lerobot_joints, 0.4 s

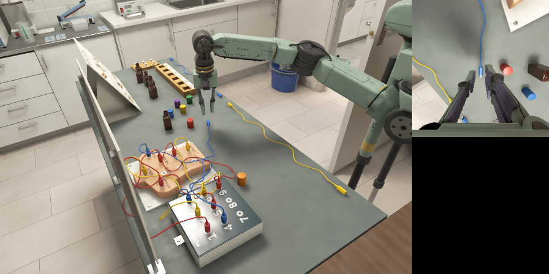R joints 81 107 -87 57 -76 102 -85, 631 -494 88, 1 2 -100, 89 -45 0, 20. Torso joints 568. Base. Camera 1032 283 611, -35 -71 -60, -87 49 -7
{"j1.pos": 80.6, "j2.pos": 107.0, "j3.pos": -87.0, "j4.pos": 56.7, "j5.pos": -76.1, "j6.pos": 101.6, "j7.pos": -85.1, "grip.pos": 17, "t1.pos": 568.0, "forward.pos": 0.0, "left.pos": 0.0, "turn_left.pos": 0.0}

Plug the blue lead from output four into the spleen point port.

{"j1.pos": 80.8, "j2.pos": 106.8, "j3.pos": -87.5, "j4.pos": 57.4, "j5.pos": -76.9, "j6.pos": 101.0, "j7.pos": -85.2, "grip.pos": 17, "t1.pos": 568.0, "forward.pos": 0.0, "left.pos": -0.2, "turn_left.pos": 0.0}
